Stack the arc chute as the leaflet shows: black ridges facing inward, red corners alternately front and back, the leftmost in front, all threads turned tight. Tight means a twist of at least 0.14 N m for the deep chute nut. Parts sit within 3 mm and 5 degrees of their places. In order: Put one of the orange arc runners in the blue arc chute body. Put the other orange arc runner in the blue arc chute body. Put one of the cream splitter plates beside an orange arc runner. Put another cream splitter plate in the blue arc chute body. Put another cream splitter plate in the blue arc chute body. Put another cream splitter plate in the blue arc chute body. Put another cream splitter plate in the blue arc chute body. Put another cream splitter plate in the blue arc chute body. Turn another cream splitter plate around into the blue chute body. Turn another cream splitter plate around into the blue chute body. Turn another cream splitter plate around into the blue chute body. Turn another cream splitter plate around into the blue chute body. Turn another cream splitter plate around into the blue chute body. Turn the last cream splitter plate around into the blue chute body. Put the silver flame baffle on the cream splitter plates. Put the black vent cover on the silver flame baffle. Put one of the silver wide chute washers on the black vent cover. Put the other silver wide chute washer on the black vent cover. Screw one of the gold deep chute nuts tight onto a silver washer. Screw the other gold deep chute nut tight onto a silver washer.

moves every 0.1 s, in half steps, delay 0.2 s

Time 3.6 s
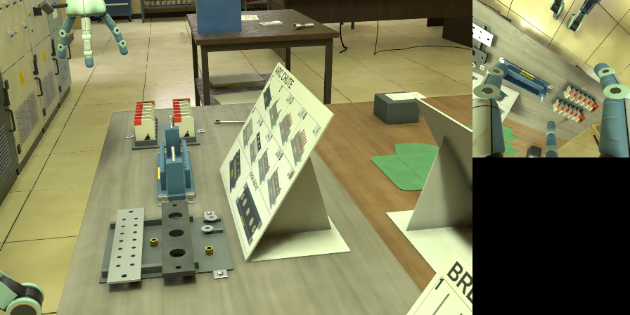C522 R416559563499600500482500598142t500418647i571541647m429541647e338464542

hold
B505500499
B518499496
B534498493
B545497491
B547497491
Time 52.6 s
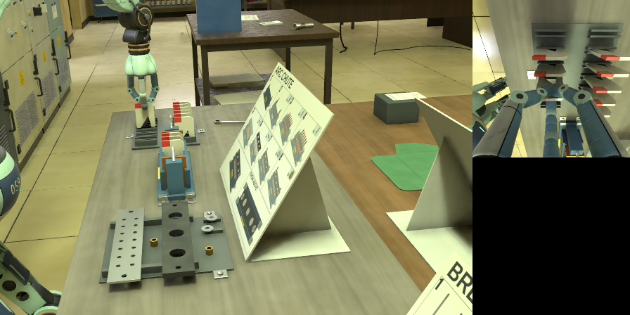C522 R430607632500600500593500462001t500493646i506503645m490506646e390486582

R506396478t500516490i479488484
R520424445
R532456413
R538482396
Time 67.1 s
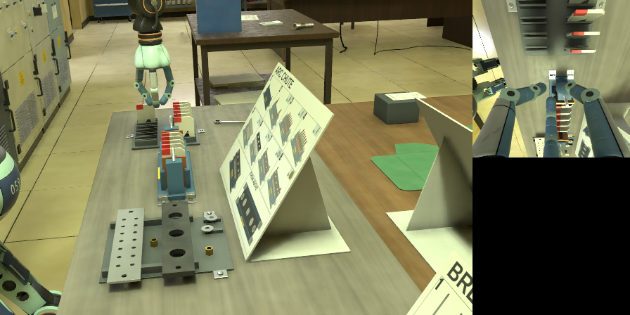C522 R444596597500600499592499461019t500482646i515509646m485509646e388476562

R467500608
R465500609
R465500609
R468502604
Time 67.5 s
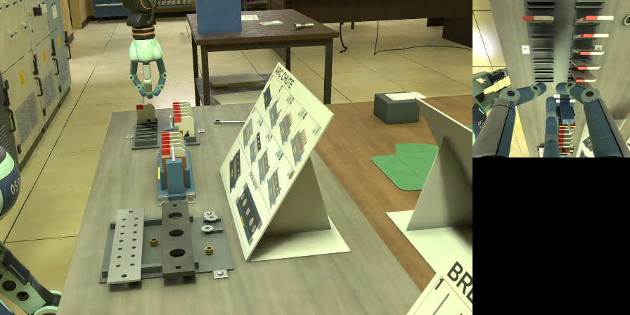C522 R436596621501600499592499462019t500482646i515509646m485509646e387480573

R471510593502498501500
R481526559
R494536522
R501526502
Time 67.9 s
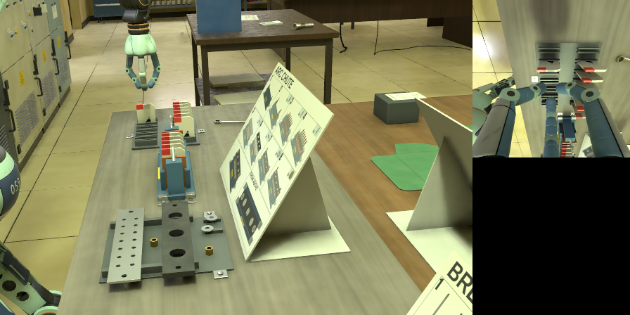C522 R429597644500600499593499463019t500482646i515509646m485509646e387486585

hold
hold
R500500500
R500504500
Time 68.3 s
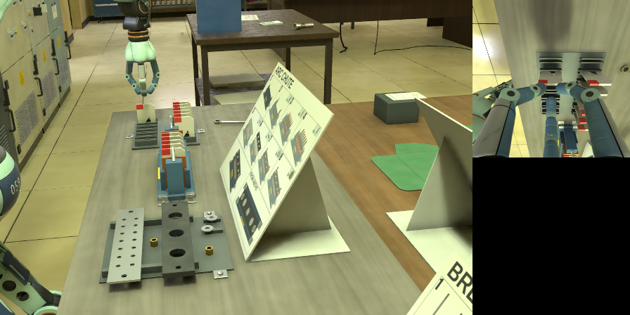C522 R428603646500600500593500463019t500482646i515509646m485509646e388488588

R500516500
R500530500
R500536500
R500534500
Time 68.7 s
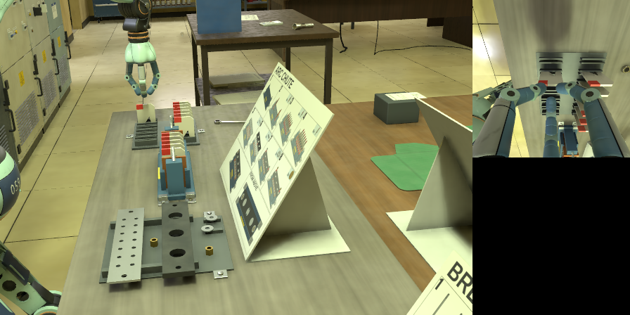C522 R428604646500600500593500463019t500482646i515509646m485509646e388489588

R500532500
R498526499t500505500i496498500m504498500
R498518499
R500510500t500505500i496497500m504498500
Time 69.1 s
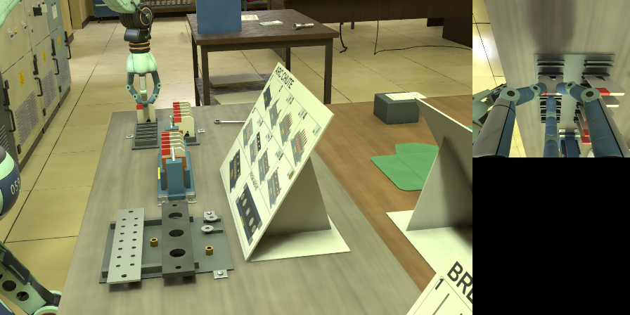C522 R428612646500600500593500463019t500482646i515509646m485509646e390493591

R502504506t500505500i496497500m504498500
R500500508t500505500i496497500m504498500
R498500507t500505500i495498500m500500499
Rt500500499i495498499m500500499
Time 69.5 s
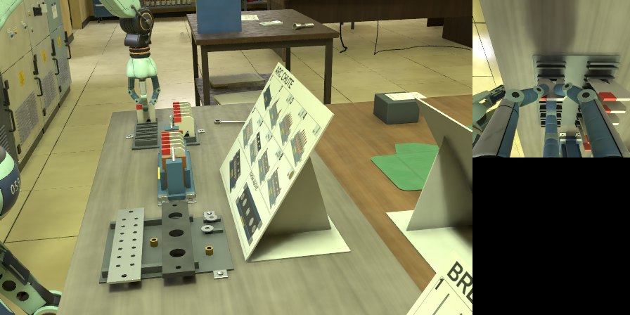C522 R428614647500600500593500463009t500488647i511506647m489507647e391494592

Rt500499499i494497499
Rt500505498i495497497m508495497
R500496500t500514494i486492490m517490491
R500478500t500520489i479489483m524486484
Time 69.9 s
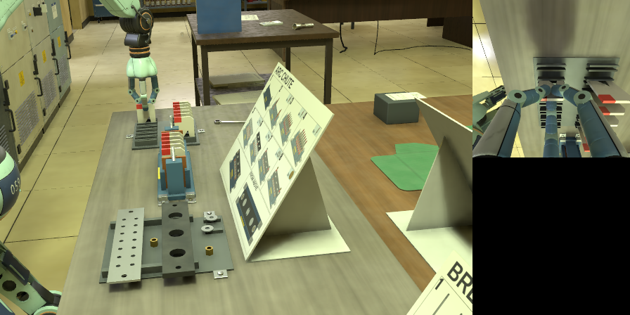C522 R427614648500600500593500463006t500490646i507504647m488507647e391494592

R500454500t500519488i478488482m525486482
R500426500t500518489
R501408498
R503398489
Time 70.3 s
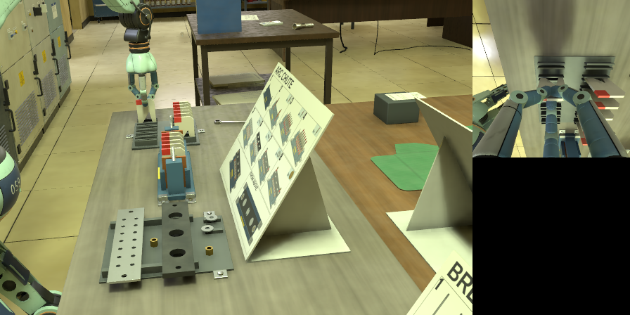C522 R427609648500600500593500463000t500493646i506503645m490506647e390492590

R507398473
R517422440
R529460407
R535484391
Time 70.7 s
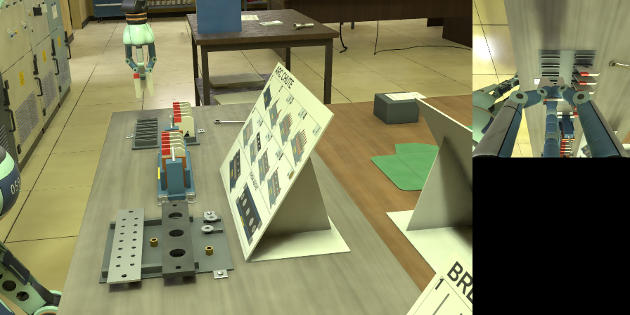C522 R428587645500600501593500463000t500493646i506503645m490507646e384482582

R534496387
R533500385
R535500385
R536500387
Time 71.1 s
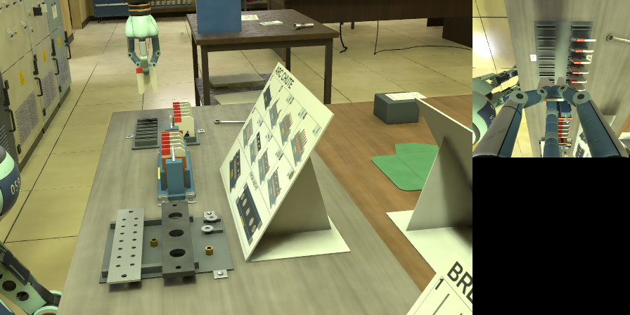C522 R435582623500600501593500463000t500493646i506502645m490507646e382475568

R535502385
R536500387
R536500387
R534500387m523485483
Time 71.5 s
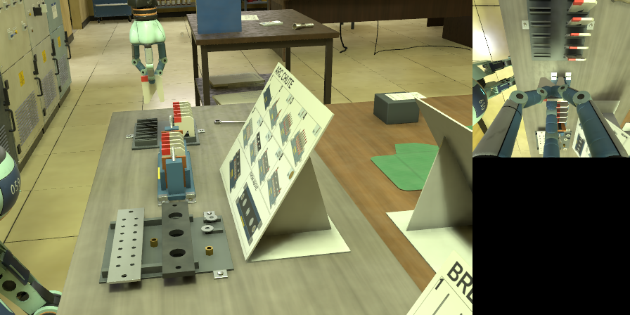C522 R443582597500600501593501463000t500493646i506502645m490507646e381472558

R534500387
R536500387
R536500387
R536500387
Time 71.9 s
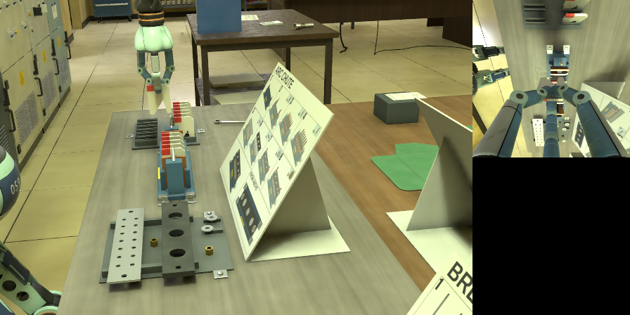C522 R451582572500600501593501463000t500493646i506502645m490506646e382471550

R533504394
R526518414
R520532443
R511544472
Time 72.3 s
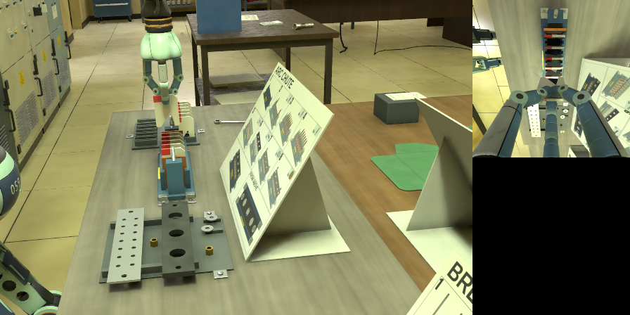C522 R459582548500600502593501463000t500493646i506502645m490506646e386472543

R504546491
R500528500
hold
R498500501
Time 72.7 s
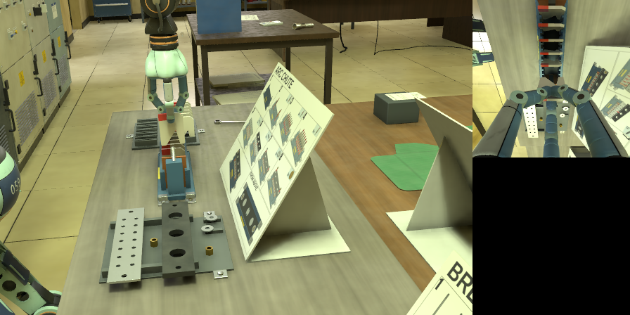C522 R462591540500600501593501463000t500493646i506502645m490506646e392475541

R500500500498500501500
hold
hold
R499520502494504502500
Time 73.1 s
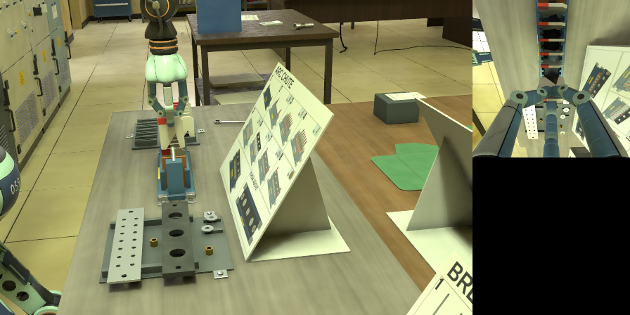C522 R462592540500600500593500463000t500493646i506502645m490506646e393476541

R499538502490506503500
R501542502
R501536502498500499500
R500528500
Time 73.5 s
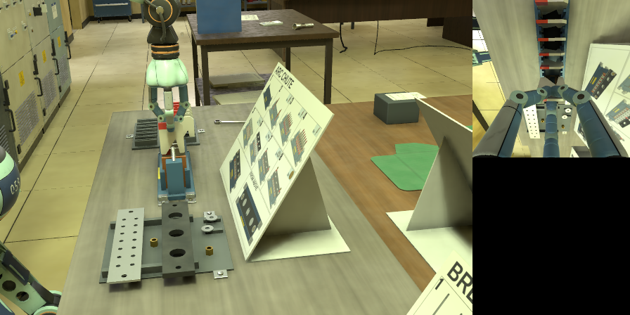C522 R462596540499600496592500461000t500493646i506502645m490506646e395478542

R500522500
hold
R500502500
hold
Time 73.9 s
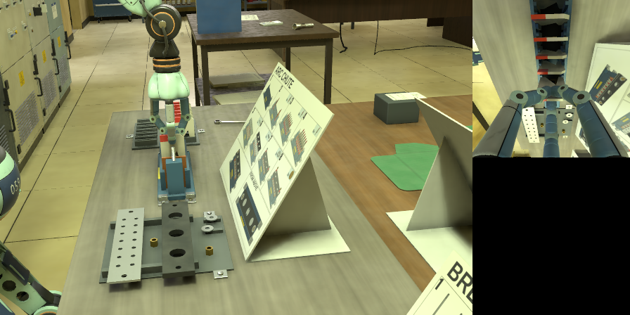C522 R462603540499600495592499461000t500493646i506502645m490506646e399480542

hold
R499516498
R498530499t500514492i483491488m518489488
R500524500t500505498i494497497m507496497
R500510500t500499500i501500500m499500500
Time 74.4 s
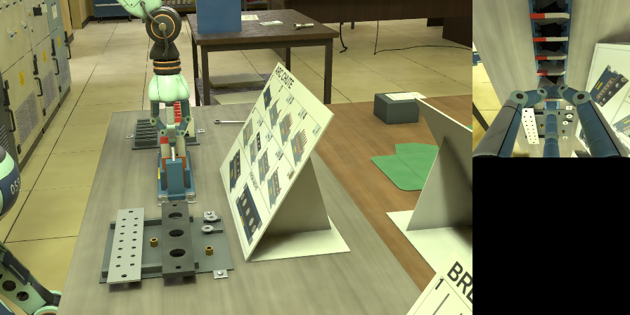C522 R462605540499600495592499461000t500493646i506502645m490506646e400481542

Rt500497500i503501500m497501500
Rt500496499i504502499m497502499
hold
Rt500498500
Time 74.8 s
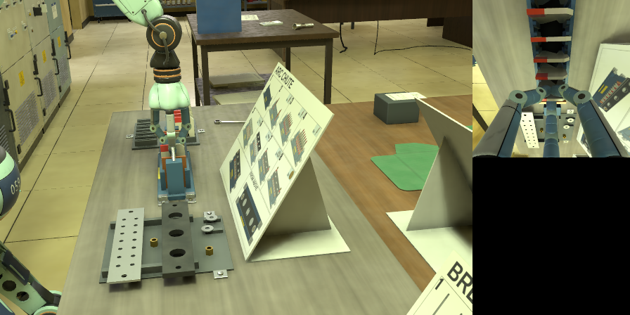C522 R461608540499600495592499461005t500491646i507503646m487508647e401482542

Rt500497501i503502501m501499500
Ri502502501
Ri502502501
Rt500499500
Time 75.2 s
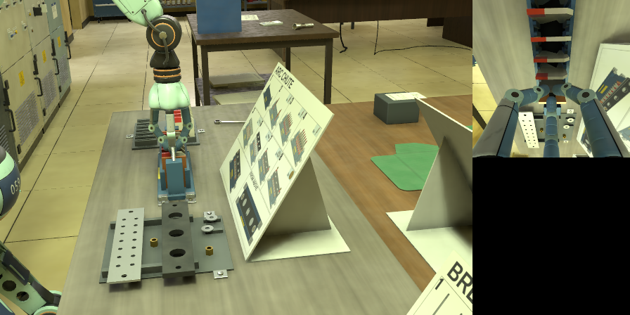C522 R461608540499600495592499461011t500488646i511505645m486509646e401482542

R500496500t500496500i504503500m497501500
R500474500502500499500
R500452506506500498500i503502500
R499448534506500498500
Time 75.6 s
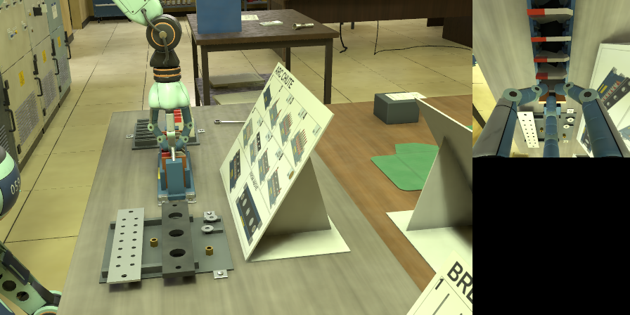C522 R461607540499600495592499461016t500484646i514508646m486508646e401482542

R499458566506500500500
R500478593
R501492610
R500500614502498499500
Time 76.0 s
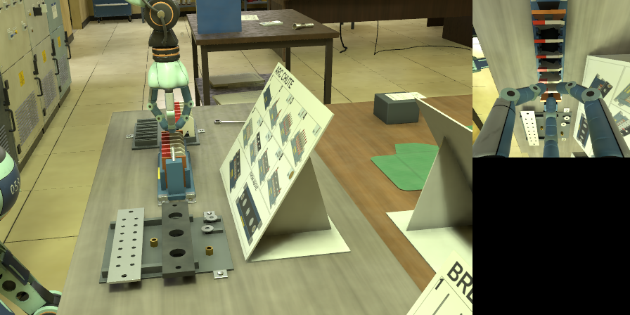C522 R461597550500600499592500460020t500482646i516509646m484509646e395478544

R500500614
R499500612
R499500612
R502500613502498499500
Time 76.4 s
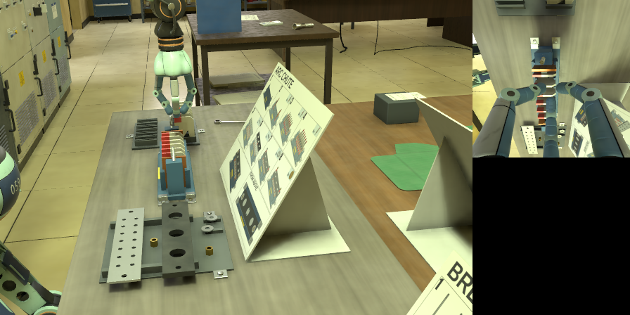C522 R461596575500600500592500461020t500482646i516509646m484509646e396479553

R499502612
R500504608
R500512593
R499528558
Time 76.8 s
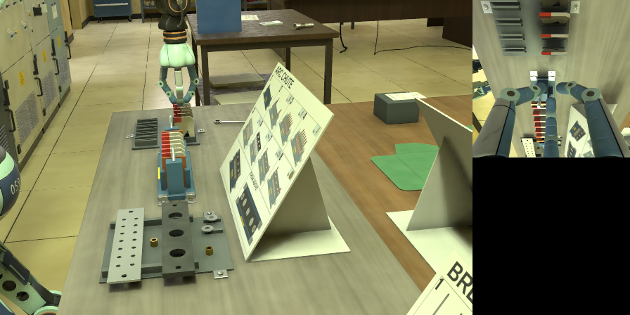C522 R460597600500600499593500462020t500482646i516509646m484509646e398483564

R499538521
R501526502
hold
hold
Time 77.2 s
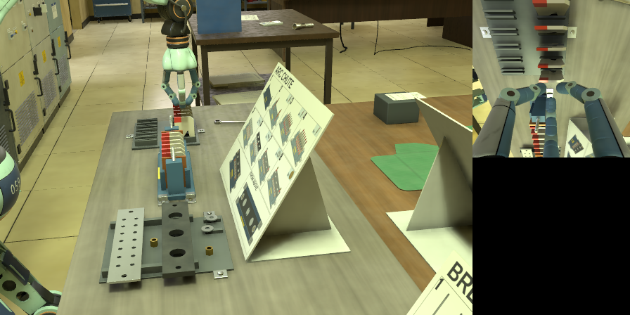C522 R460603611500600500592500462020t500482646i516509646m484509646e401489571

hold
R499524504
R500546508
R502550508
R501542504t500505500i497498500m504498500
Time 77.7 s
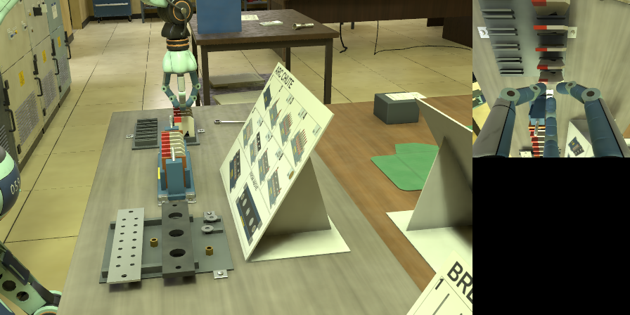C522 R460605611500600500593500462020t500482646i516509646m484509646e402490572

R500526500
R499512498t500505500i496498500m504498500
R500504500t500505500i496498500m504498500
Rt500505500i496498500m504498500
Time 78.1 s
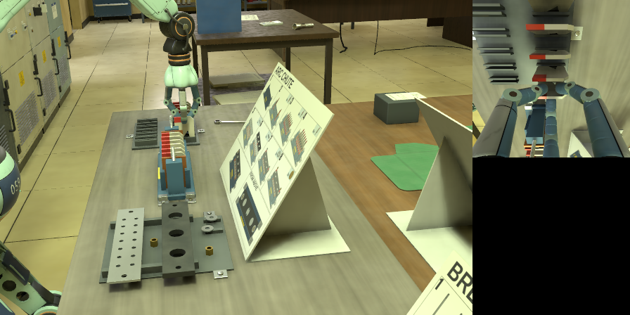C522 R460614612500600500593500462014t500486646i514508646m486508647e405495574

Rt500499500i496498500m501500500
Ri496498500
Rt500499500i496498500m500500499
Ri495497500
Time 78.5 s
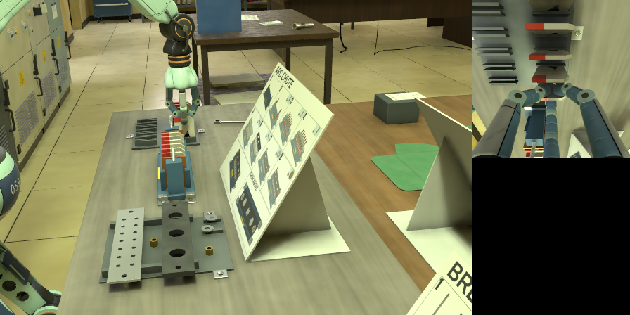C522 R460614612500600500593500462008t500489647i510506647m489507647e405495574

R500496500i495497500
R500478500t500504498i494497496m507496497
R500456500t500511494i486493490m516491491
R498432499t500517490i479489483m524487484
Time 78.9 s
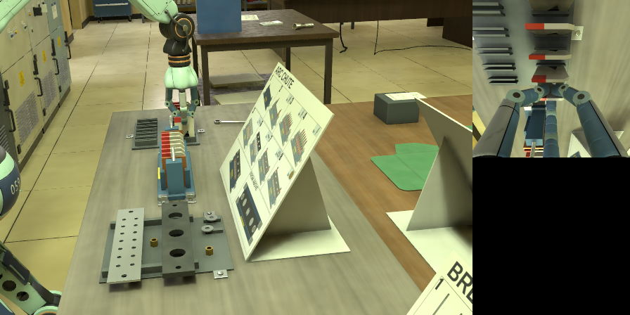C522 R460614612500600500593500462007t500488647i507503648m487507647e405495574

R498414499500498500500t500517490i478489483m524487483
R499406496500494500500
R500408492498490501500
R501426481498478501500
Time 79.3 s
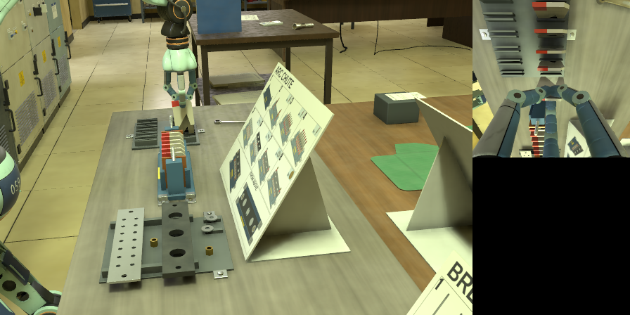C522 R460600612501600500593500463001t500492645i505501645m490505646e400488571

R501452466499462502500
R502474448499440502500
R503486433500422500500
R500492425500414500500
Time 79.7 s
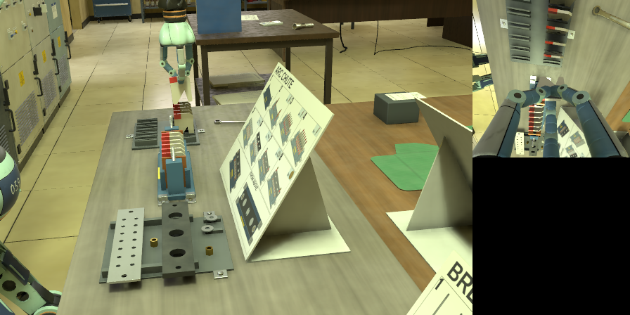C522 R460584608500600500598500480001t500492645i505501645m490505646e394481566

R499498421498410501500
R501500421498406501500
R502500423498406501500
R501500421498406501500
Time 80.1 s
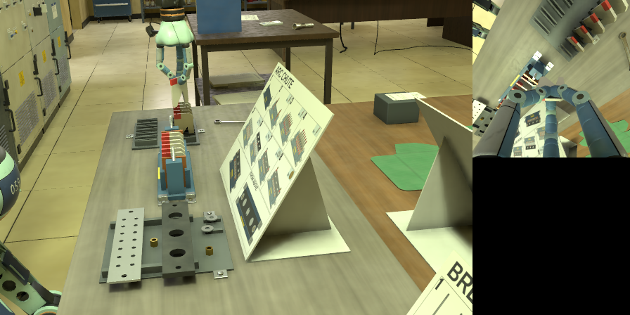C522 R461582591500600501591500542001t500492645i505501645m490505646e391477558

R501500421498406501500
R501500419498404501500
R499500421498408501500
R501500421498408499500
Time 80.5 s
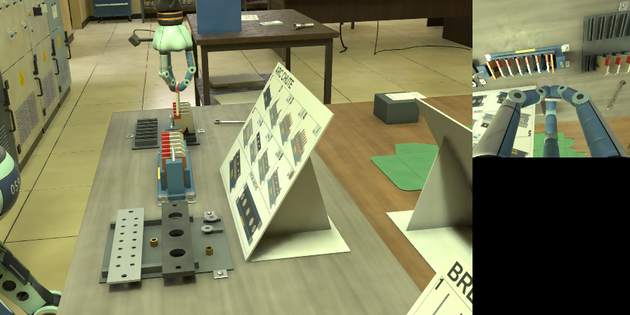C522 R461582574500600501540499592001t500492645i505501645m490505646e389475552

R501500421498406499500
R501498421498406501500
R500498423498408501500
R500500423498408501500
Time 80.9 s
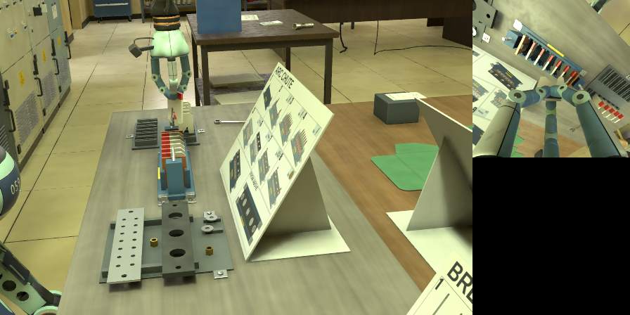C522 R462582556500600501470499595001t500492645i505501645m490505646e388473546

R501504427498414501500
R502518446498434501500
R501534465498456499500
R500544484498478499500
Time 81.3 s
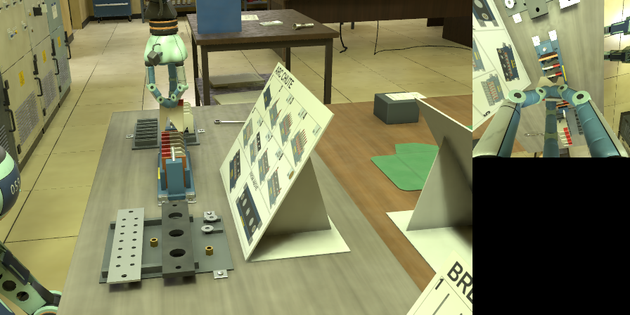C522 R462582539500600501417499556001t500492645i505501645m490505646e388473541

R499544496
R500526500500500500500
hold
hold
